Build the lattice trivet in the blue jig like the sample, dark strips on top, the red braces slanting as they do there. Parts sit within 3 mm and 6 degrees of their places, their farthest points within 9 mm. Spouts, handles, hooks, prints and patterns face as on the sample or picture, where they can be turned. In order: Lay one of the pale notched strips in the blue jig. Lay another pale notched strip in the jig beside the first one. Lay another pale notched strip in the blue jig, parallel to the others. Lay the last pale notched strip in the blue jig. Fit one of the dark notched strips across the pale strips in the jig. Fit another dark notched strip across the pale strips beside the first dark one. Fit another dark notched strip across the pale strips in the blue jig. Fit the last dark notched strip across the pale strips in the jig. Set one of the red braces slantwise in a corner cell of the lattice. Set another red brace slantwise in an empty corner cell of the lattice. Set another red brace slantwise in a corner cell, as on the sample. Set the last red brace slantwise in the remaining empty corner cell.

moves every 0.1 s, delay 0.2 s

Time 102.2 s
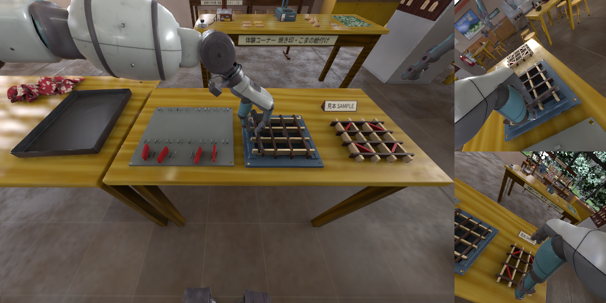C553 R615549325501600500505500600119t521486652i530630654m506630655e669535206 L521595340500600500400500502004t522459653i523423655m509446593e387520315 E503552

L499510499
L499512499
L499513499
hold
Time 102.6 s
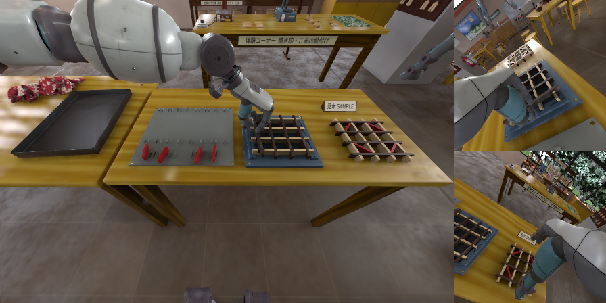C553 R615549325501600500505500600119t521486652i530630654m506630655e669535206 L521596341501600501400501501003t522459653i524426655m509446593e387521315 E503552

Li500497501
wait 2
L498514499i499496501
L498516499
Li499495501
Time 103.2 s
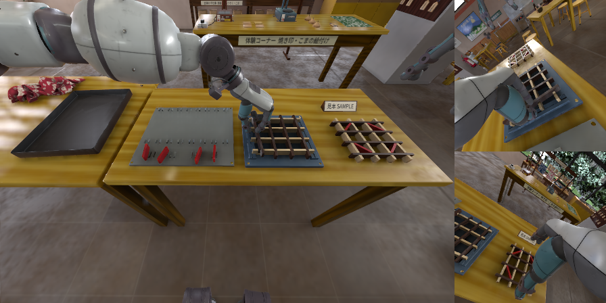C553 R615549325501600500505500600119t521486652i530630654m506630655e669535207 L522596341502600501400502501003t522459653i524426654m509446593e387522315 E503552

hold
L498516498
Li499494502
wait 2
L498517498i499494502
Li499493502
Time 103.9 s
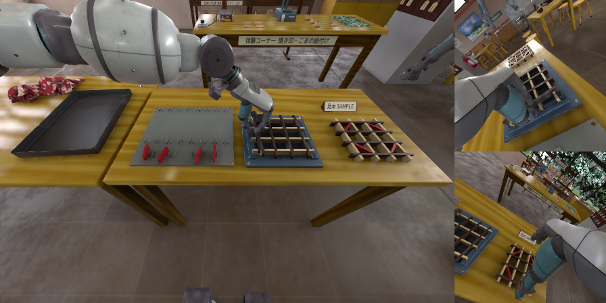C553 R615549325501600500505500600119t521486652i530630654m506630655e669535207 L522596341503600501400503501003t522459653i524426654m509446593e387522315 E503552

L499517498499501503500i499493503
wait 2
L498508498i499491502
L499500497e502491500
L502497494500499502500i499492501
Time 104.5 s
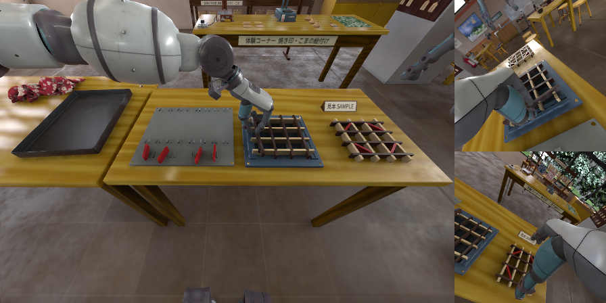C553 R615549325501600500505499600119t521486652i530630654m506630655e669535207 L522596341503600501400503501003t522459653i524427655m509446593e387522315 E503552

L506495490500497502500
L509496482500492501500i501504499
L512497477500487500500i501506498
L512499477500488500500
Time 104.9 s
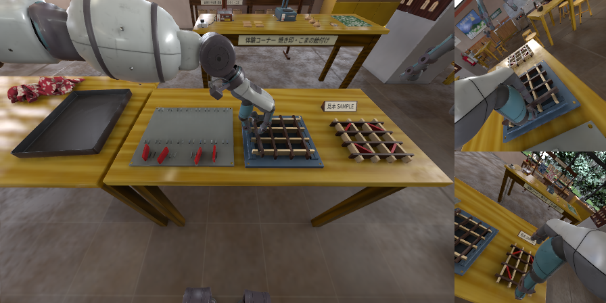C553 R615550325501600500505500600119t521486652i530630654m506630655e669535206 L522595338501600500400501499007t522459653i523418657m509446593e387519315 E503552

L509502482500491500500i500503499e509482500
L505507491500495500500i500501500
L502510497
L500512500
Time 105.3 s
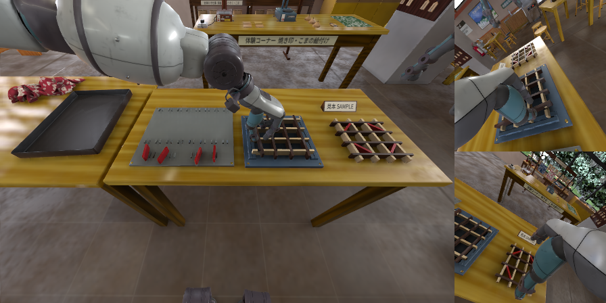C553 R615549325501600500505500600119t521486652i530630654m506630655e669535206 L526595329500600500401500483004t522459653i524424655m509446593e391510315 E503552

L499512500
L500508500
hold
hold
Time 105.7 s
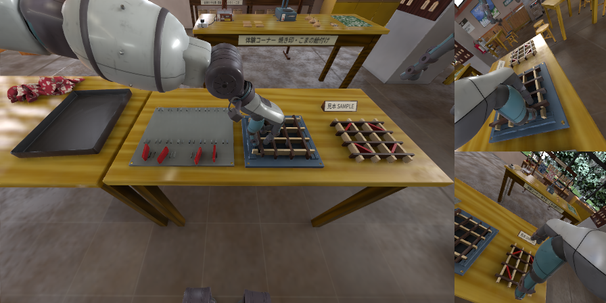C553 R615549325501600500505500600119t521486652i530630654m506630655e669535206 L527599328500600500402500481004t522459653i524424655m509446593e392512315 E503552

hold
Lt500499500i500501500
L499501500t499495500i500505500
hold
Lt500495500i501505500
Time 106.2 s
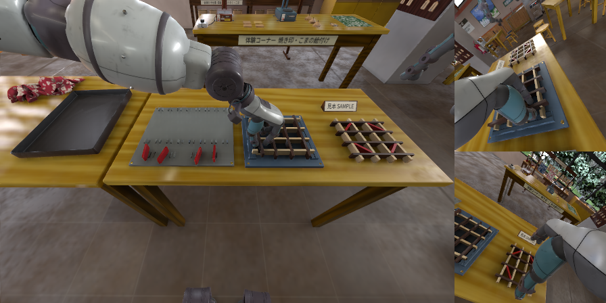C553 R615549325501600500505500600119t521486652i530630654m506630655e669535206 L527600328500600500402500482003t522459653i524425655m509446593e392512316 E503552

Lt500495500i500505500
Lt501496498i501505498
L499500500500502500500t501487495i502513495m500500497
L499500500500503500500t503479492i504521491m500501496
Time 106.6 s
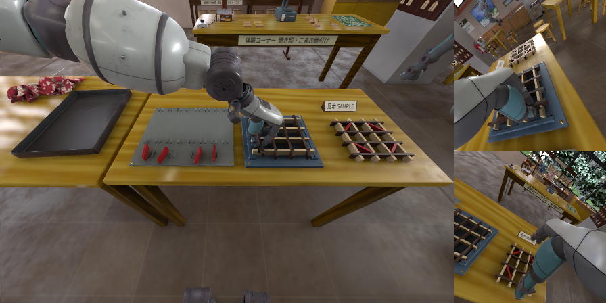C553 R615549325501600500505500600119t521486652i530630654m506630655e669535206 L527600328500600500402500482000t521455654i524429656m509446593e391513316 E503552

L498500500500503500500t503478492i504522491m500500496
L498500500500504500500i504522491m500500496
L498499500500504500500m500500496
L498499500500503500500m500500496e499498499
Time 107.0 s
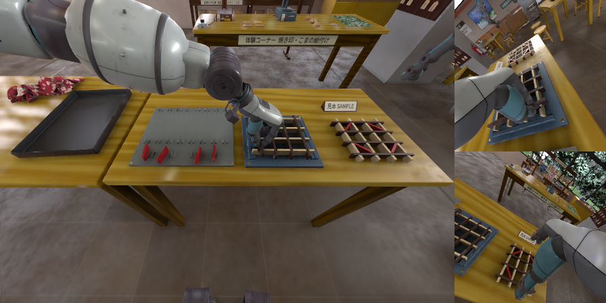C553 R615549325501600500505500600119t521486652i530630654m506630655e669535206 L526600328500600500401500485000t521453653i525430655m509446588e391513315 E503552

L499500500500502500500m500500496
L500500499
Lm500500496
hold
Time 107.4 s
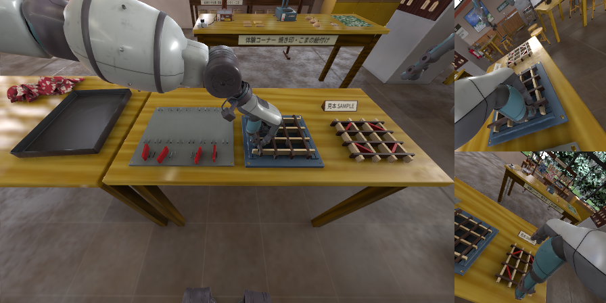C553 R615549325501600500505500600119t521486652i530630654m506630655e669535206 L525599328500600500401500489000t521453653i525431655m509446583e390513315 E503552

hold
L499500500500501499500m500499498
L499500500501502498500
L499500500501503497500
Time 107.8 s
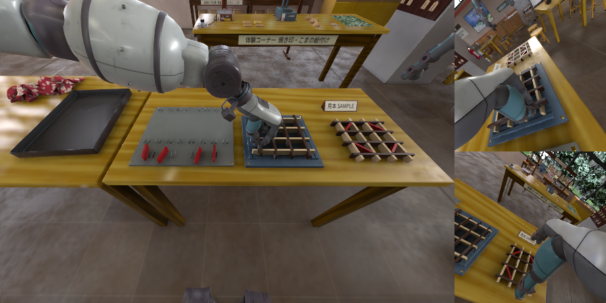C553 R615549325501600500505500600119t521486652i530630654m506630655e669535206 L525599328501600500401501490000t521453653i525431655m509446580e390513315 E503552

L499501500500503497500
L499501500
hold
hold
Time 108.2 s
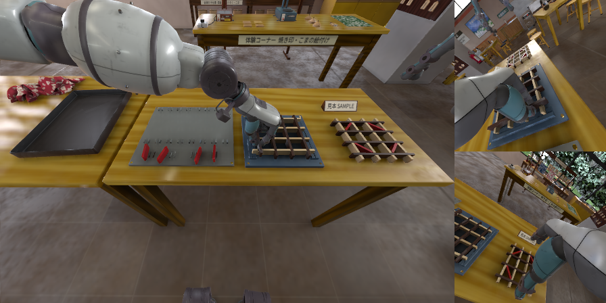C553 R615549325501600500505500600119t521486652i530630654m506630655e669535206 L525600328504600501400505493000t522453653i525430655m509445579e388516314 E503552

L500501500
L500502500
L500503500
hold
L500502500
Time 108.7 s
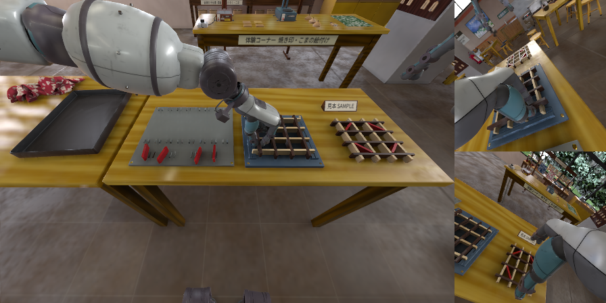C553 R615549325501600500505500600119t521486652i530630654m506630655e669535206 L525600328505600501400505493000t522453653i525430655m509445579e388516314 E503552

hold
hold
hold
Lt501489497i501512496
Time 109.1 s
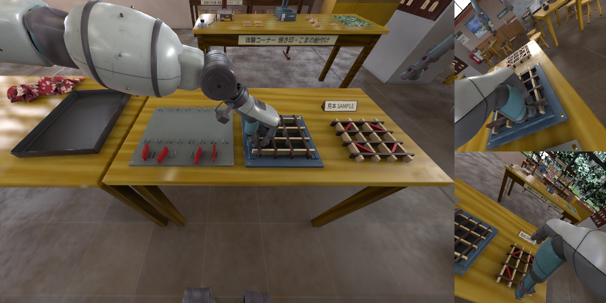C553 R615549325501600500505500600119t521486652i530630654m506630655e669535206 L525600328505600501400505493000t522453653i525430655m509445579e388517315 E503552

Lt499500500i500501500
Lt500501500i500499500
L500500500
Lt500500499i500500499
Lt500501500i500499500
Lt500503500i500497500
Lt500503500i500497500
